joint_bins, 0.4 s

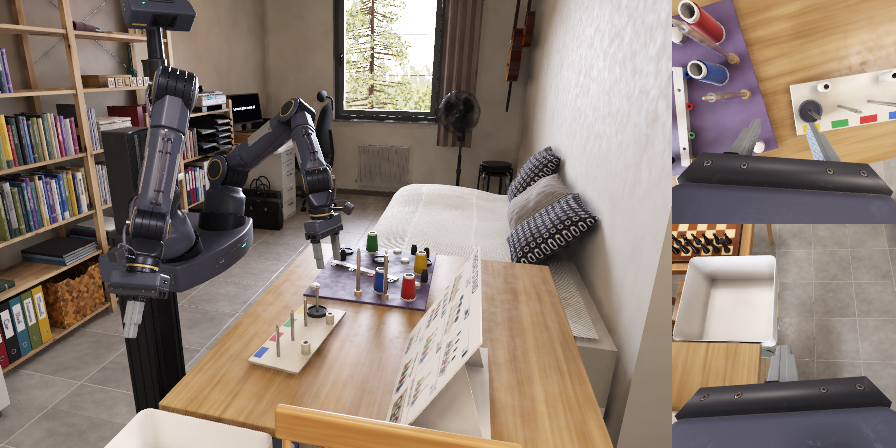R joints -11 27 -76 131 5 -5 26, 226 -543 955, 6 -53 -85, -99 -10 0, 0. L joints -19 58 23 81 -49 55 43, 510 -82 962, 16 -6 -99, -34 -94 0, 65. Torso joints 575. Base. Camera 865 -1249 1465, -26 91 -31, 96 28 0

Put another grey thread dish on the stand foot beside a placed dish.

129 128 129 128 128 128 128 1 169 110 127 151 122 112 101 151 128 128 128 128
